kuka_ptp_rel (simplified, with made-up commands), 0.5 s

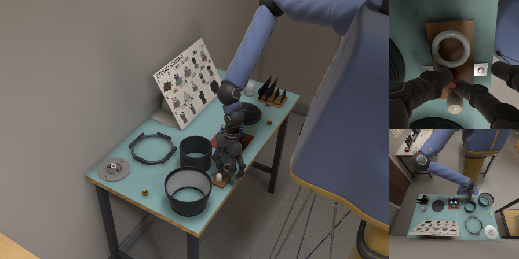R joints 75 36 -125 117 -45 -29 -11, 495 -117 803, 3 15 -99, -99 14 -1, 25, tips 0 -14 178, 15 57 178, -15 11 178. Torso joints 917. Base. Camera -36 996 2070, 40 -65 -65, -85 -52 0

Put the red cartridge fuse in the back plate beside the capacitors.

PTP_REL {A1 0.81, A2 0.29, A3 0.33, A4 1.04, A5 -0.99, A6 0.20, A7 0.92}
GRIP(9.4)
SET_thumb({thumb_x 0.0, thumb_y -8.4, thumb_z 3.0})
SET_index({index_x 0.0, index_y -4.5, index_z -0.2})
SET_middle({middle_x 0.0, middle_y 17.4, middle_z 8.6})
